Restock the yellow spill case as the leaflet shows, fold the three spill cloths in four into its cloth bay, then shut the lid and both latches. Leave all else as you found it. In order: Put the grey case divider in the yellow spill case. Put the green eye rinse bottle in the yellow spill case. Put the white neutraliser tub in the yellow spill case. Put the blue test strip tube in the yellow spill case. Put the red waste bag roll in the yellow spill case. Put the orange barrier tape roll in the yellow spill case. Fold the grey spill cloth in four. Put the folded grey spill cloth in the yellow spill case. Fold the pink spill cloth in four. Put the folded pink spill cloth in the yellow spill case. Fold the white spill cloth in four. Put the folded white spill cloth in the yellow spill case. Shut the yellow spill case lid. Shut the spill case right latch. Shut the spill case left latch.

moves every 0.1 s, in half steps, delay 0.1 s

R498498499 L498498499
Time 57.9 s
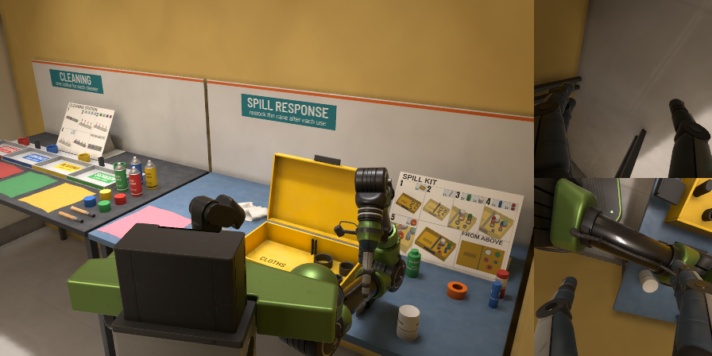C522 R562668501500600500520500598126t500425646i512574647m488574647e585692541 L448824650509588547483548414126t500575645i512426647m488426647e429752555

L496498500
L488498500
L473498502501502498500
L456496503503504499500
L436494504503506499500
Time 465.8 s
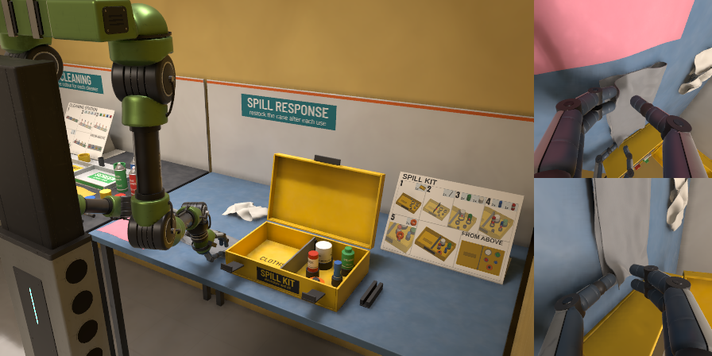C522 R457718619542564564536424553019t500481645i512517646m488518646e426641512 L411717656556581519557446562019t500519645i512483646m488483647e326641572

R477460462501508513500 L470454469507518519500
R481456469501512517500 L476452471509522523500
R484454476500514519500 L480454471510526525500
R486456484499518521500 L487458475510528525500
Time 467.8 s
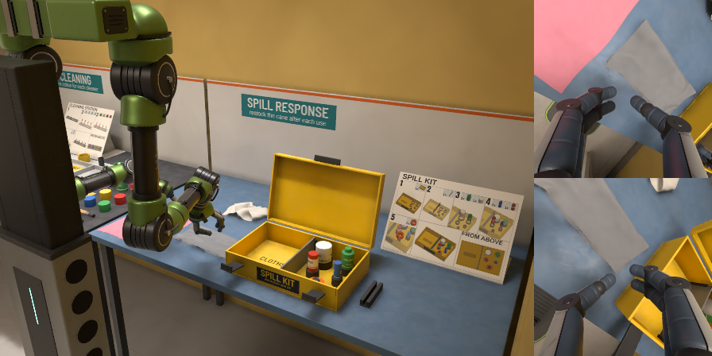C522 R453696616529585545586456526019t500481645i512517646m488518646e424641513 L410698645525596513597475504019t500519645i512483646m488483647e323640572

hold
R501500503499502502500t500495500i500505500m500504500 L501500498502502501500t500504500i500495500m500496500
R503498511498506503500t500488500i500512500m500512500 L504500498501504503500t500512500i500487500m500488500
R510498525495514508500 L509504496501508506500i500488500m500488500
R516498538491520514500 L515506495502512508500
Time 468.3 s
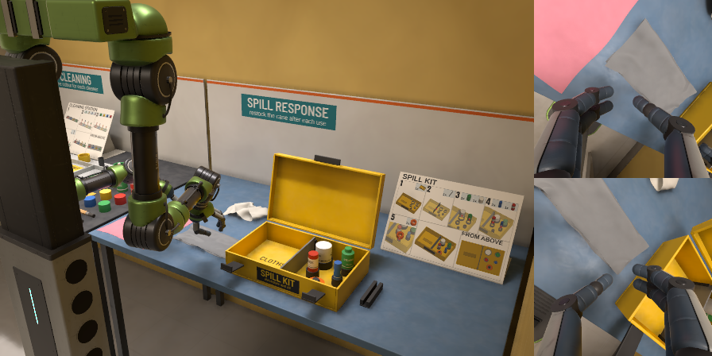C522 R453696617529585543587458524036t500472646i512526646m488526646e425641515 L411698644524596513597476502036t500528646i512474647m488474647e324640573

R522498552490528520500 L521508492504518509500
R525498561488532523500 L526510493503520511500
R527496566487536525500 L527510491501522513500
R527496569486536526500 L530510490503522514500
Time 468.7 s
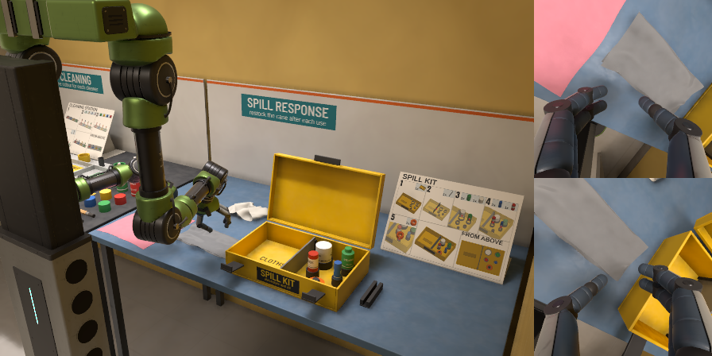C522 R457696625525591533594469512043t500469645i512529646m488530646e429642528 L415699644519597512598482492043t500531646i512470647m488470647e326641577

R529496570486538526500 L528510489503522514500
R529496570486538526500 L528510489503522514500
R530496569487538525500 L528510489503524514500
R528498568487538525500 L530512490501524513500
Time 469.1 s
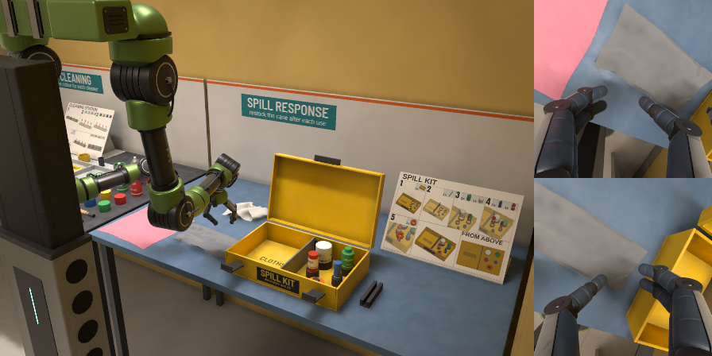C522 R461696636518596521598483494043t500469645i512529646m488530646e436640543 L419701642513598512597489480043t500531646i512470647m488470647e330642582

R526500571488538523500 L531514491501524513500
R522506573488538523500 L536518492499526513500
R518516577488540519500 L542526493495528511500
R512524578489542517500 L550532496493530512500
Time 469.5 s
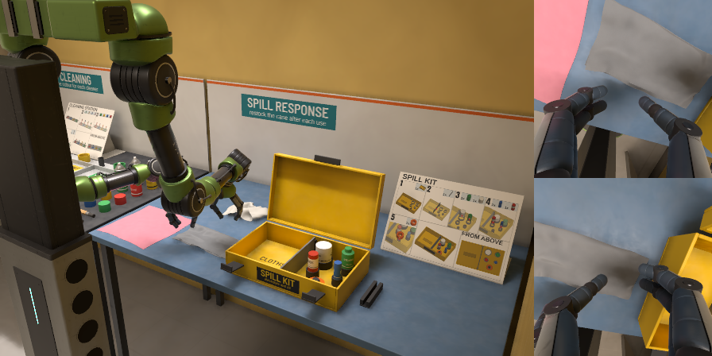C522 R465697647509599511597494475043t500469645i512529646m488530646e442636557 L424704641508599510594496467043t500531646i512470647m488470647e337642587

R508532581489544514500 L554536496491532511500
R504534580490542512500 L558540499488532511500
R499538577491540511500 L554542496489530510500
R491538570492534509500 L547544497490526508500
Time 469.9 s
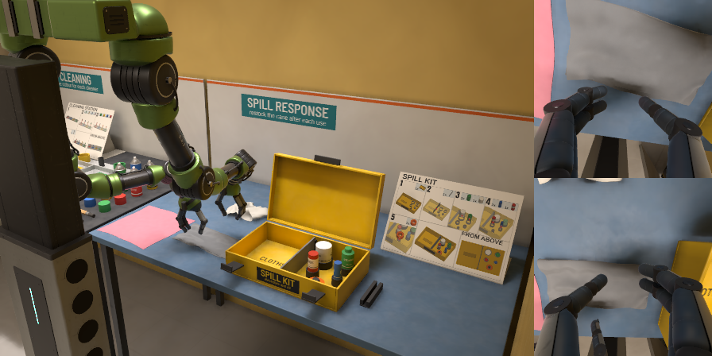C522 R466703660503600503589499454043t500469645i512529646m488530646e447629572 L433711641503600504588500452043t500531646i512470647m488470647e348641596

R480538558494526506500 L536546499492520505500
R471536543498518503500 L526548500493514503500
R466532528499510502500 L514546500
R466526516 L508544498
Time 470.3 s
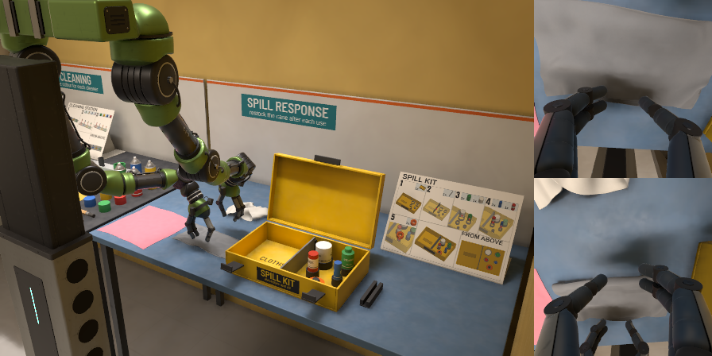C522 R462709668501600500582499443043t500469645i512529646m488530646e449621582 L438718641500600500583500444043t500531646i512470647m488470647e356639601

R474518507 L504536498
R482512503 L501528498
R488506500 L498518499
R491502499 L498512499
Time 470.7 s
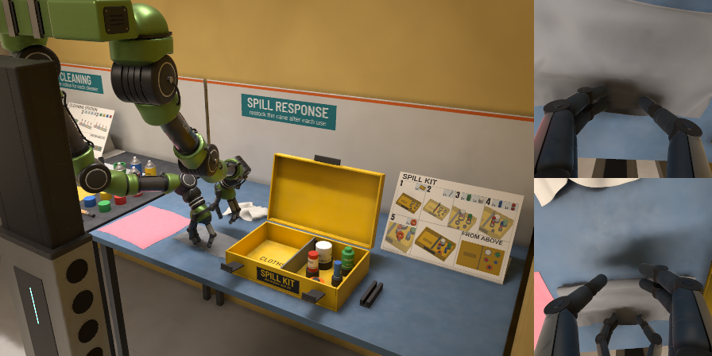C522 R459712670500600500582500443043t500469645i512529646m488530646e448619585 L438723641500600499583500444043t500531646i512470647m488470647e358638603

hold
hold
hold
hold
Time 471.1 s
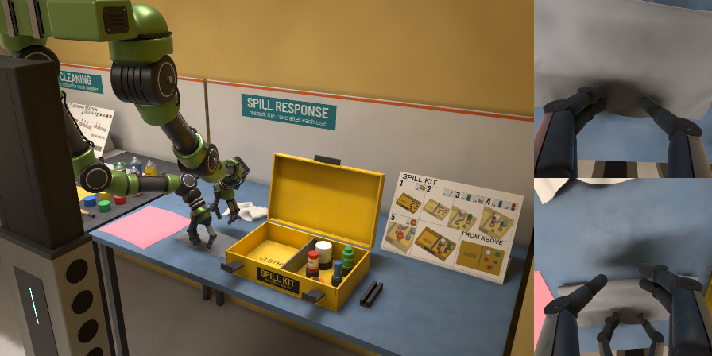C522 R458712670500600500582500443043t500469645i512529646m488530646e448619585 L439724641500600500583500444043t500531645i512471646m488470646e358638603

Lt500496500i500504500m500504500
Lt500495500
Li500505500m500504500
Lt500495500i500505500m500504500
Lt500495500m500504500
Li500504500
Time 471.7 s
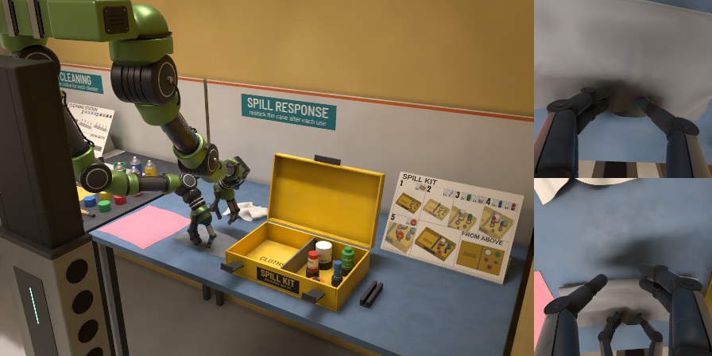C522 R458712670500600500582500443043t500469645i512529646m488530646e448619585 L439724641500600500583500444034t500526645i512475646m488474646e359638603

Lt500495500i500504500m500504500
Lt500496500i500504500
Lt500496500i500504500m500503500
Lt500496500i500504500m500503501
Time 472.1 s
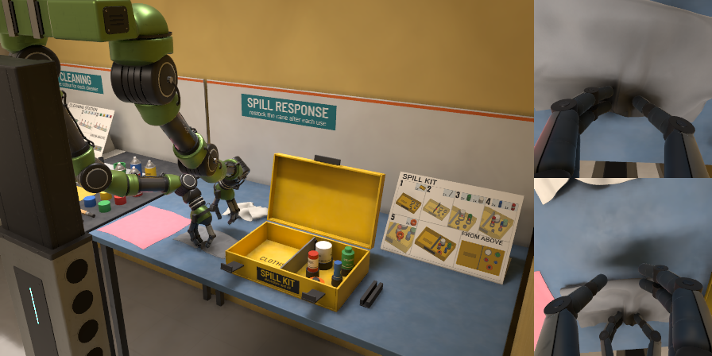C522 R458712670500600500582500443043t500469645i512529646m488530646e448619585 L439724641500600500583499443025t500521645i512479646m488478646e358638603

Lt500496500i500504500m500503501
Lt500496501i500504501m500503501
Lt500496500i500504500m500504500
Lt500496500i500505500m500504500
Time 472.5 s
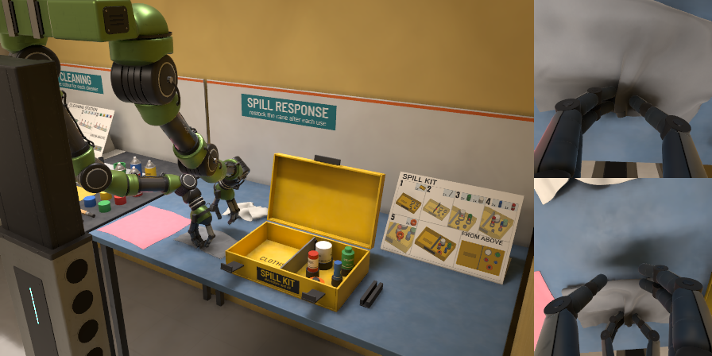C522 R458712670500600500582500443043t500469645i512529646m488530646e448619585 L439724641500600500583500444017t500517645i512483647m488481646e358638603

Lt500495500i500505500m500504500
Lt500495500i500505500m500504500
Lt500495500i500505500m500504501
Lt500495500i500506500m500504501
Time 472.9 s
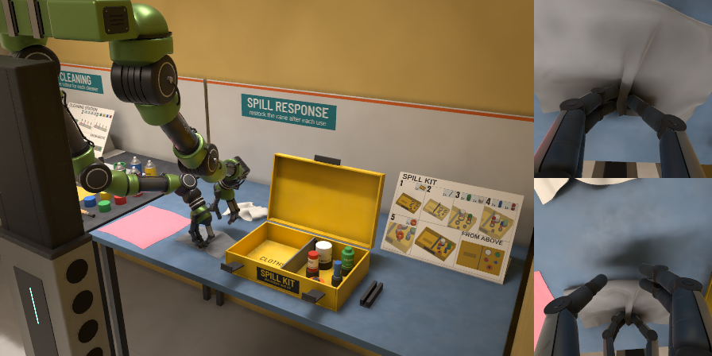C522 R458712670500600500582500443043t500469645i512529646m488530646e448619585 L439723641501600500583499444009t500513646i512487647m488485646e358638603

Lt500499500i500506500m500505501
Li500502499m500506499
Lt500500499m500507499
Lm500506499
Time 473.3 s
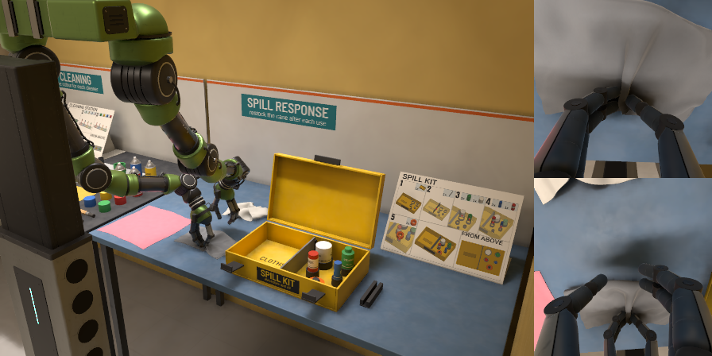C522 R458712670500600500582500443043t500469645i512529646m488530646e448619585 L439723641500600500583500444007t500513646i512488647m488489647e358638603

Lm500505500
Lt500495498i500504499m500502499
Lt500487494i500510496m500508496
Lt500480490i500515493m500513493
L498506496t500479489i500516493m500515493
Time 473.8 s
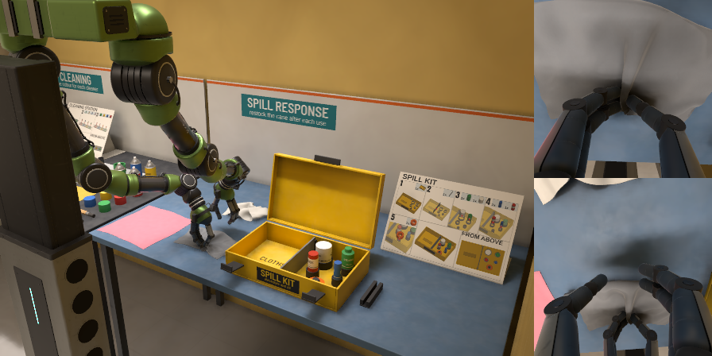C522 R458712670500600500582500443043t500469645i512529646m488530646e448619585 L439724641500600500583500443004t500512645i512490646m488493646e359638603

hold
hold
hold
R498498496 L498504496503500499500
R498500496 L496502495507500497500
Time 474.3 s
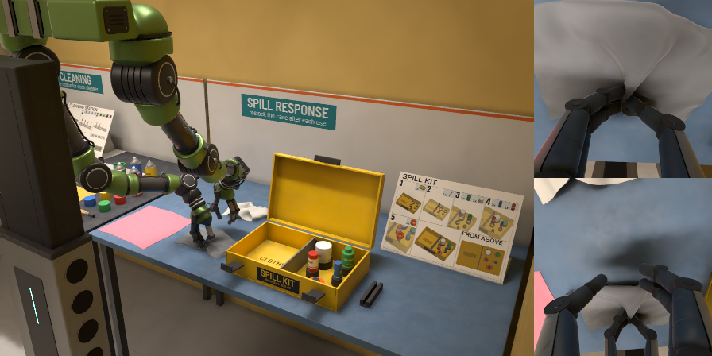C522 R458712670500600500582500443043t500469645i512529646m488530646e448619585 L439724641500600500583500444000t500510644i512493645m488493645e359638603

R495500492 L496502495511500493500
R492502490 L494500494516500489500
R488502485 L494498494521500485500
R484506480 L494496494525500483500
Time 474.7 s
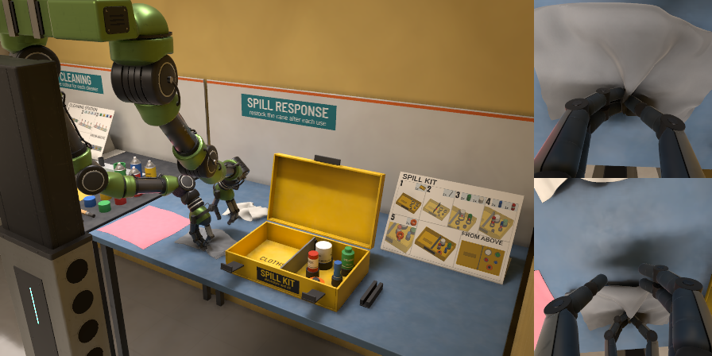C522 R458713669500600500582500443043t500469645i512529646m488530646e447621583 L438723641505600507583500444000t500510644i512493645m488493645e355639600

R479508473499500502500 L495496492528500482500
R475512465 L495496492528500482500
R472518459496500502500 L495498492527500484500
R472522459496500502500 L496498495523500486500
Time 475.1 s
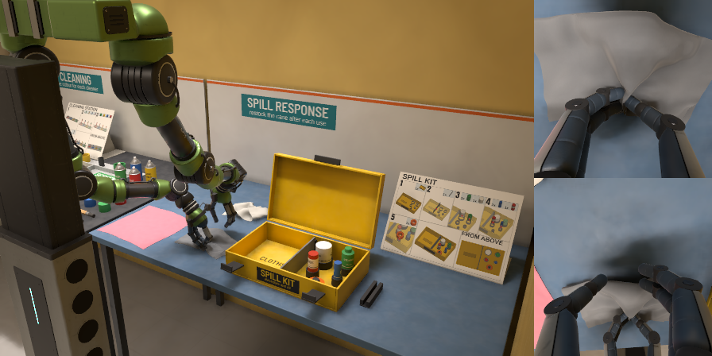C522 R454714664500600499582500443043t500469645i512529646m488530646e445625578 L438723640514597521583501443000t500510644i512493645m488493645e347641594

R477528465496500502500 L498498496516500489500
R482532472 L498498496513500491500
R489532484
R493532489 L498500499
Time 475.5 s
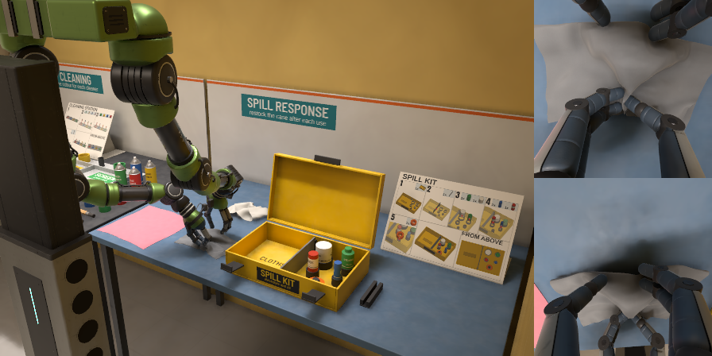C522 R451719660499600498582500443043t500469645i512529646m488530646e444627576 L438722640518594528583501444000t500510644i512493645m488493645e344642591

R497528493
R498522496
R498514499
R498510499
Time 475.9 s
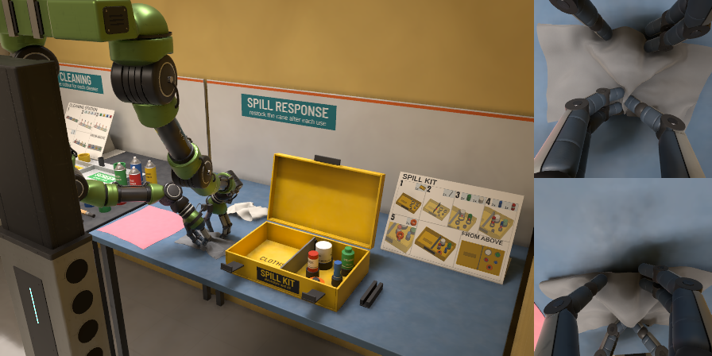C522 R451723659499600498582500443043t500469645i512529646m488530646e444625578 L438722640519594529583501444000t500510644i512493645m488493645e343642591

hold
hold
hold
Rt500499500
hold
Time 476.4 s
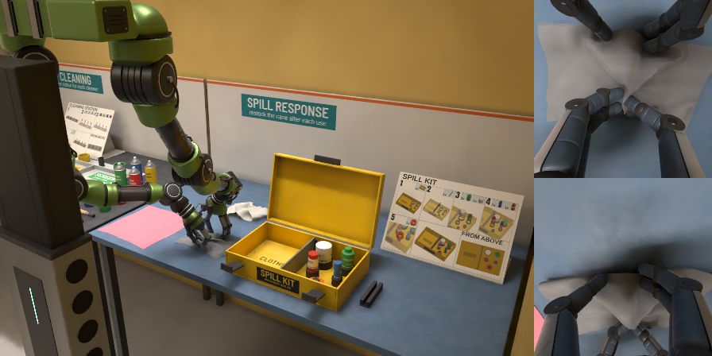C522 R451724659498600498582500443043t500470645i512529646m488530646e444625578 L438722640519594529583501444000t500510644i512493645m488493645e344642591

hold
Rt500498501m500500501
Rt500504500i500496500m500496500
hold
Rt500504500i500496500m500495500
Rt500504500i500496500m500495500
R500502496t500504500i500496500
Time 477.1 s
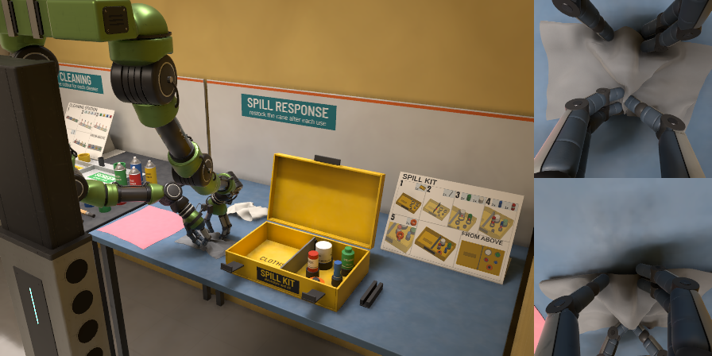C522 R451724659498600498582500443035t500473645i512525646m488526646e444625579 L438722640519594529583501444000t500510644i512493645m488493645e344642591

Ri500496500m500495500
Rt500504500i500496500m500495500
Ri500496500
Rt500503500i500496500m500495500
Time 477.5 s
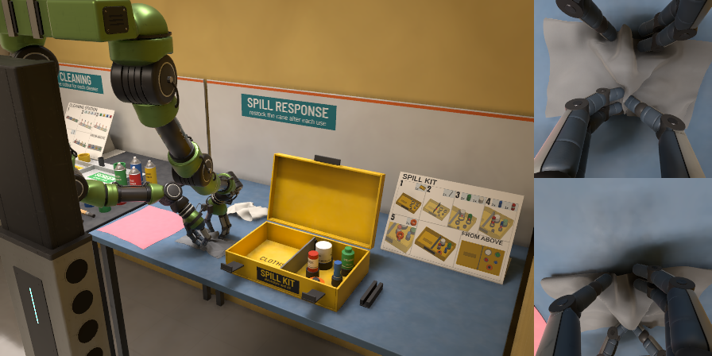C522 R451724659498600498582500443026t500477645i512521646m488520646e444625578 L438722640519594529583501444000t500510644i512493645m488493645e343642591

Rt500503500i500496500m500496500
Rt500503501i500496500m500496500
Rt500503501i500496500m500496500
Rt500503500i500496500m500496500
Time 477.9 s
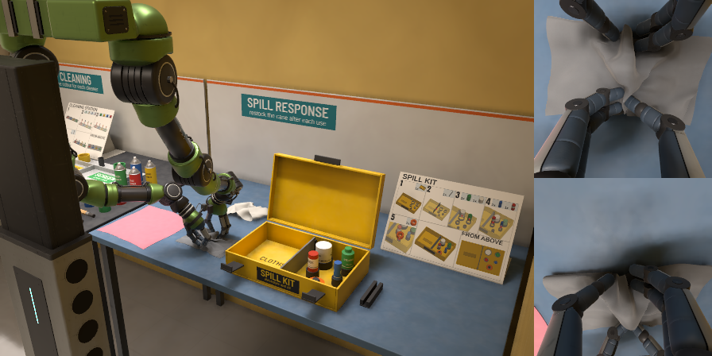C522 R451723659498600498582500443019t500481645i512516646m488516646e444625578 L438722640519594529583501444000t500510644i512493645m488493645e343642591

Rt500504500i500496500m500496500
Rt500504500i500496500m500495500
Ri500496500
Rt500504500i500496500m500495500
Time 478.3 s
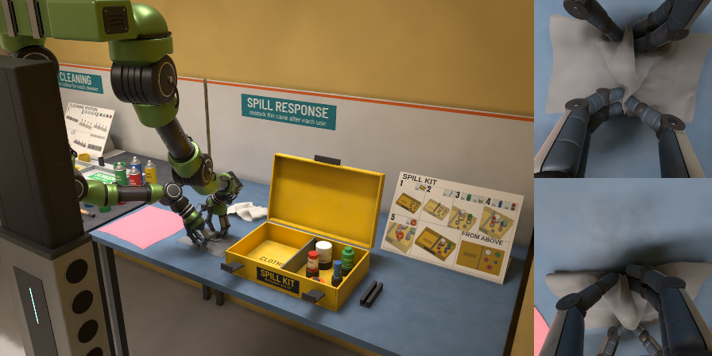C522 R451724659498600498582500443010t500485645i512512646m488512647e444625578 L438722640519594529583501444000t500510644i512493645m488493645e343642591

Ri500496500m500495500
Rt500504500i500495500m500495500
Ri500495500m500494500
Rt500499501i500494500m500494500
Rt500499500i500493499m500493499
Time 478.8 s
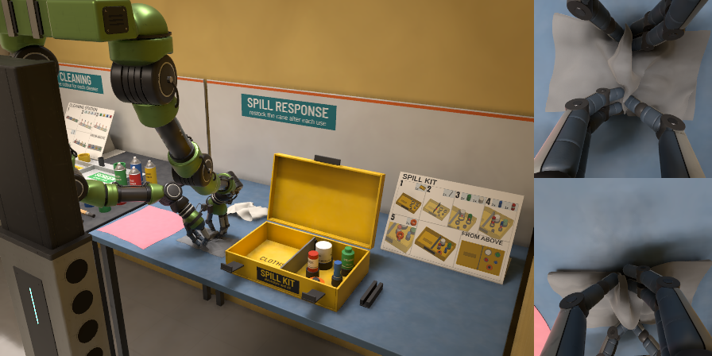C522 R451723659498600498582500443005t500486646i512508648m488508648e444625578 L438722640519594529583501444000t500510644i512493645m488493645e344642591

Ri500493499m500498499
Rt500505499i500495498m500495498
Rt500513495i500490495m500489495
Rt500520491i500485492m500483492
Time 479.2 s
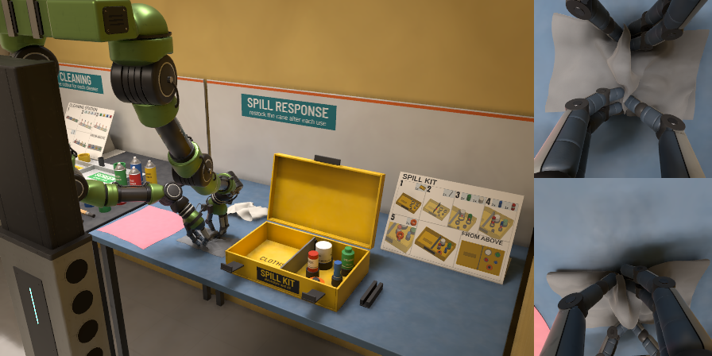C522 R451723659498600498582500443002t500486645i512505647m488506647e444625578 L438722640519594529583501444000t500510644i512493645m488493645e344642591

Rt500521489i500483491m500482491
hold
Rt500519491
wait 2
R499498497 L499496497
R499492497 L499492497
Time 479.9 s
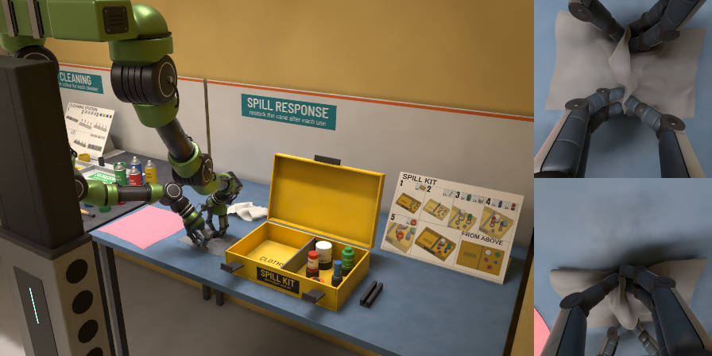C522 R451724659498600498582500443000t500489644i512504647m488504646e444625578 L438722640519594529583501444000t500510644i512493645m488493645e343642591

R499480497497498501500 L499482497497500501500
R501468498 L499472497497498501500
R500456500497496501500 L499462497496496502500
R500446500 L498452496496496502500
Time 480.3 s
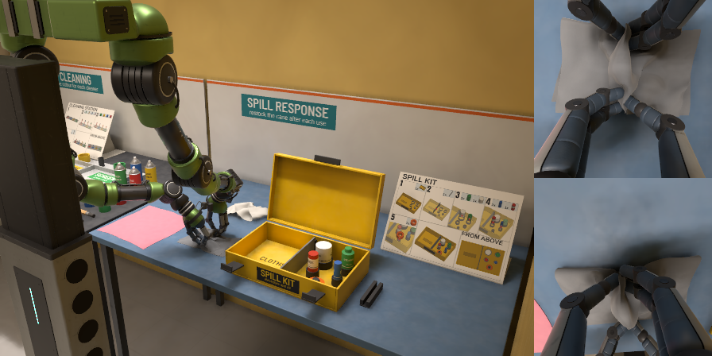C522 R451720659498600497583500444000t500489644i512504647m488504646e444626577 L438719640518594528583500444000t500510644i512493645m488493645e343642591

R498436499499498502500 L498442496496498502500
R499428497499498502500 L498434496496498502500
R499422497 L498426496496498502500t500482491
R499414497 L498418496496498502500
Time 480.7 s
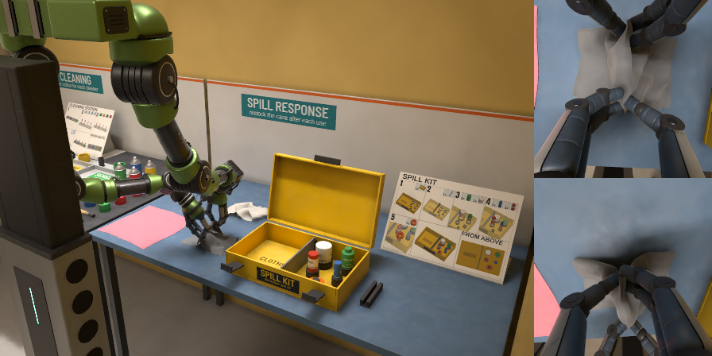C522 R451710659498600496583500445000t500489644i512504647m488504646e443629572 L438710640517595526584500445000t500510644i512493645m488493645e341642590

R498412496497500501500 L498414496
R498408496 L498410496496500502500
R498408496 L498410496
R498408496497500501500 L498410496
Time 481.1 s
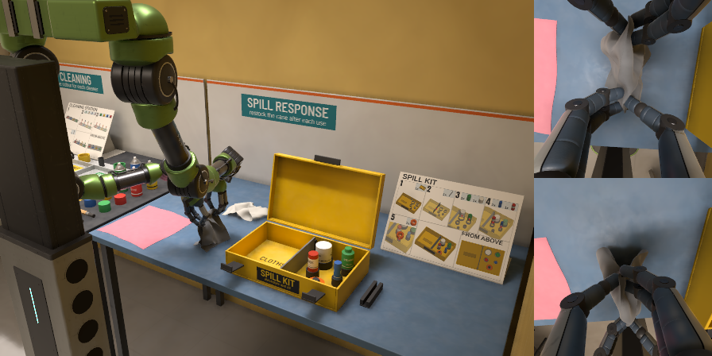C522 R451696659497600495583500445000t500489644i512504647m488504646e442631569 L438696639516596524584500446000t500509644i512493645m488493645e341642589

R497406498 L498410496499500502500
R498406496 L498410496499500502500
R498406496 L498408496
R498408496 L496408495
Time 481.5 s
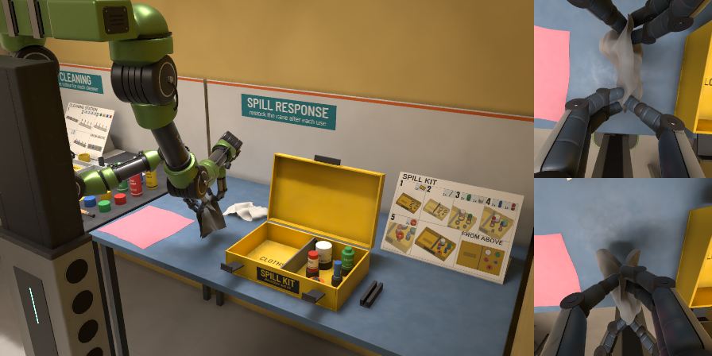C522 R451682659497600495583500445000t500489644i512504647m488504646e442631569 L437682639515596523584500445000t500509644i512493645m488493645e342642590

R498414496 L496414495
R496424495 L496424495
R496440495 L498442496
R498458496 L499458497
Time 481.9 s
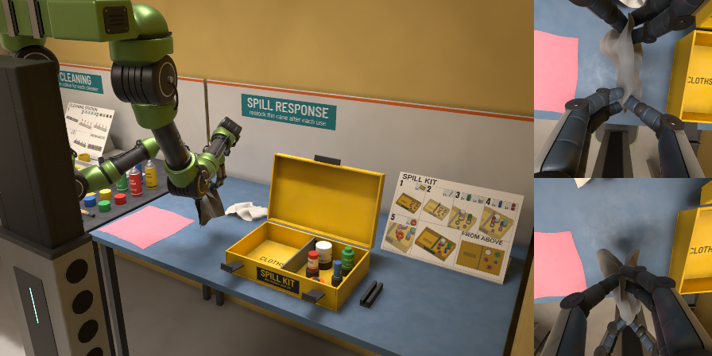C522 R450670658497600495583500445000t500489644i512504647m488504646e442630570 L437670639515596523584500445000t500509644i512493645m488493645e344642591

R499476497 L499474497
hold
R499494497
hold
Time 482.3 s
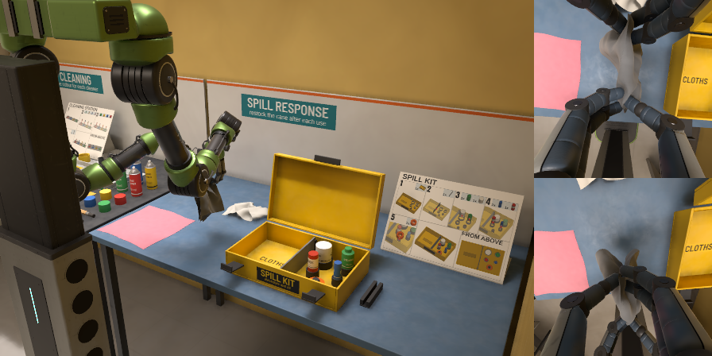C522 R450667658497600494583499445000t500489644i512504647m488504646e442630571 L437667639515596523584500445000t500509644i512493645m488493645e345642592

hold
hold
hold
hold
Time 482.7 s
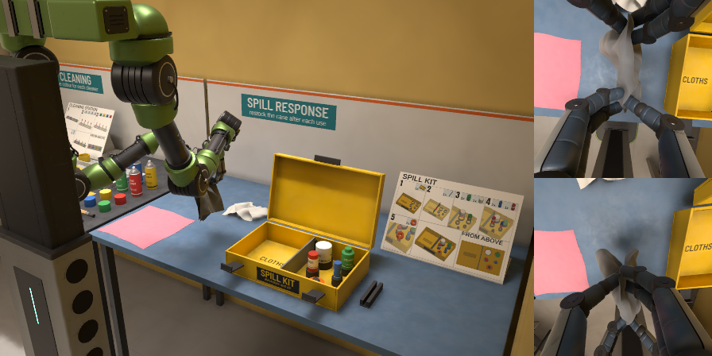C522 R450667658497600494583499445000t500489644i512504647m488504646e442630571 L437667639515596523584500445000t500509644i512493645m488493645e345642592

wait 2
B500499500
B500492500
B499480500
B498467500
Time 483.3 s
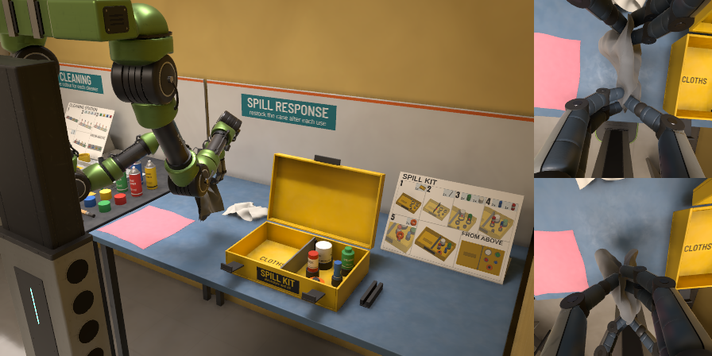C522 R452667657498600494583499445000t500489644i512504647m488504646e445630569 L439667637516596523584499445000t500509644i512493645m488493645e347642590

B497456500
B497447500
B496441500
B496437500
